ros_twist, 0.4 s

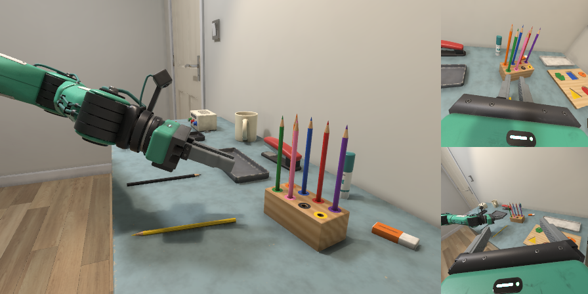R 507 -473 1105, 73 65 -22, 65 -75 -7, 110. L 714 -92 890, 87 -34 -35, -34 -94 6, 18. Camera 552 -484 1050, 34 89 -30, 93 -36 0

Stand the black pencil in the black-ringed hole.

right_twist: {linear: {x: 0.000, y: 0.000, z: 0.000}, angular: {x: 0.00, y: 0.00, z: 0.00}}
right_gripper: {position: 0.110}
left_twist: {linear: {x: -0.140, y: 0.145, z: 0.012}, angular: {x: 0.21, y: 1.20, z: 0.14}}
left_gripper: {position: 0.024}
